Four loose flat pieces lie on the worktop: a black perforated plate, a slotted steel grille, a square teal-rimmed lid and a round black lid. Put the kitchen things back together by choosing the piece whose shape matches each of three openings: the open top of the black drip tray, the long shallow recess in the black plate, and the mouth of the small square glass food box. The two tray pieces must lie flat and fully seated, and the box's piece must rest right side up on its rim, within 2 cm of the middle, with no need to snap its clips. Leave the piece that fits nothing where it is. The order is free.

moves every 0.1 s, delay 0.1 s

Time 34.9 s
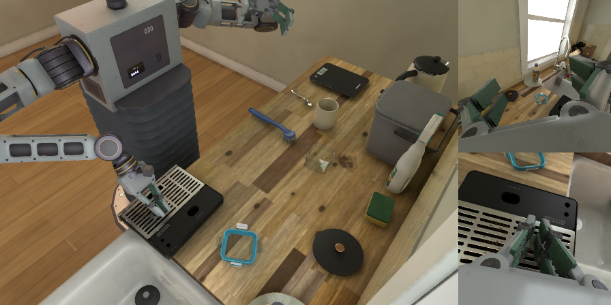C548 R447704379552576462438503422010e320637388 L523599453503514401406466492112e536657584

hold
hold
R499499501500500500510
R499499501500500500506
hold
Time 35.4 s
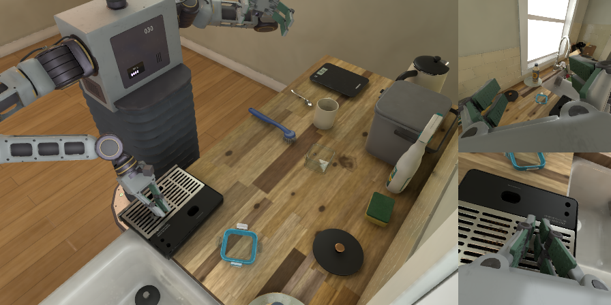C548 R447704379552576461438502422010e320637388 L523599453503514401406466492112e536657584

hold
hold
hold
R503485500499499499500
R508473497499497499500
R521476490499494498500e513490491 Le500501500
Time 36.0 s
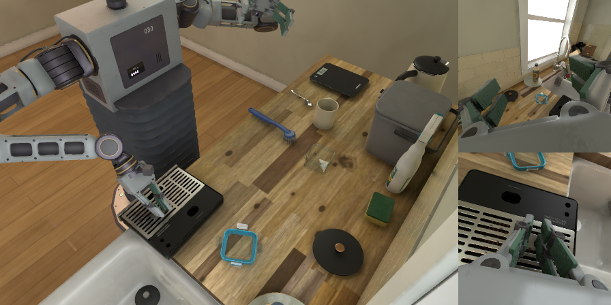C548 R447703379552576461438502421016e320637388 L523599453503514401406466492112e536657584

R534489484498491497540e526485482
R545498480498488496540e535487478
R547500479497487496540e536491480
R545501480497487496540e536491482
R545500480497487495540e538490485 Le499499501
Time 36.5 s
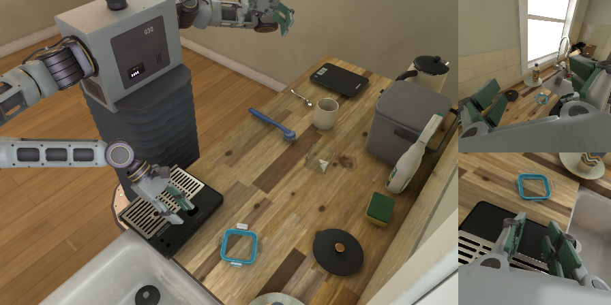C548 R466698371562572468452502412050e332632381 L523599453503515401406466492112e536657584

R544501480497487495540e538489486
R542503480497488496530e539492488
R542500480497488496500e541490490
R540502481498489496500e539494492
R531510484498491496500e532504494
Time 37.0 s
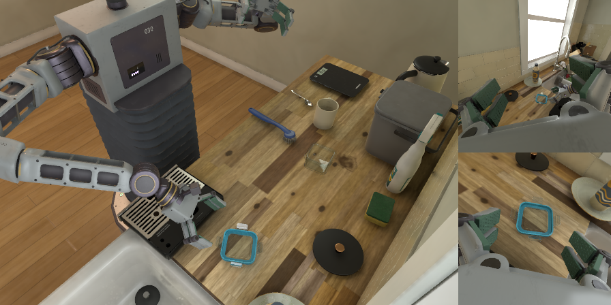C548 R490699361573566481474501403112e352627374 L523599453503514401406466492112e536657584

R521516489498494497500e527510495
R510511495e517506497
hold
R497500500
hold
